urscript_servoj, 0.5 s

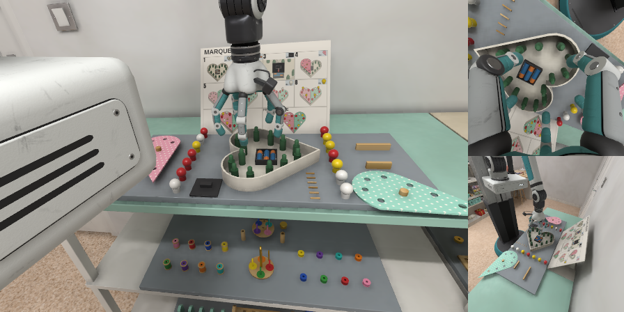R joints 1 38 113 0 29 -85, 540 -6 934, 0 0 -100, 9 100 0, 118, tips 0 -70 146, 61 -20 146, 38 53 147, -38 53 147, -62 -20 146. Torso joints 799. Base. Camera 58 -228 1179, 75 42 -52, 45 -89 -8
servoj([0.0115, 0.6609, 1.9723, -0.0076, 0.5073, -1.4890])
rq_move(65)
set_thumb([0.000, -0.070, 0.146])
set_index([0.061, -0.020, 0.146])
set_middle([0.038, 0.053, 0.147])
set_ring([-0.038, 0.053, 0.147])
set_little([-0.062, -0.020, 0.146])
set_torso([0.799])
set_base([0.000, 0.000, 0.0000])

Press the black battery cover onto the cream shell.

servoj([-0.0181, 0.6172, 2.0559, 0.0003, 0.4695, -1.2120])
rq_move(126)
set_thumb([0.000, -0.054, 0.146])
set_index([0.041, -0.013, 0.146])
set_middle([0.025, 0.035, 0.147])
set_ring([-0.025, 0.034, 0.147])
set_little([-0.041, -0.013, 0.146])
